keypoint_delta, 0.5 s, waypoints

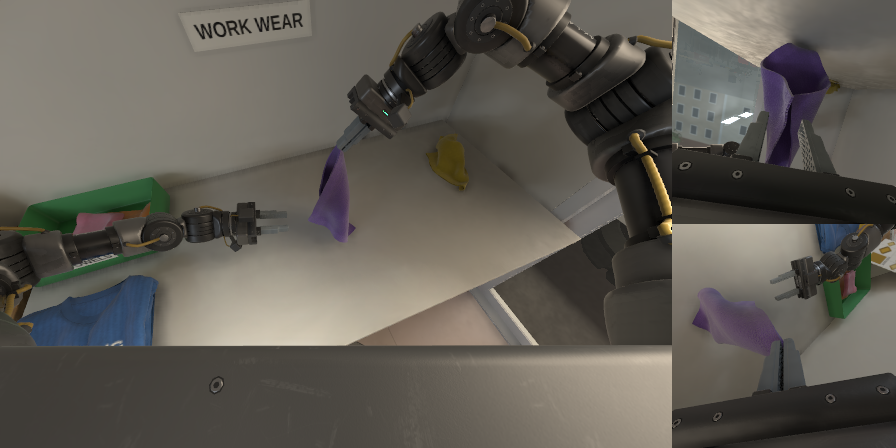R 17 300 409, -64 77 -2, -76 -64 -13, 2. L -148 521 361, 95 23 22, -22 1 97, 36. Base. Head 0 56. Camera 667, 0 83 56, 100 0 0

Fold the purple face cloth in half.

R500501499503503501496497500 L509503502504495497502496496 B500500500
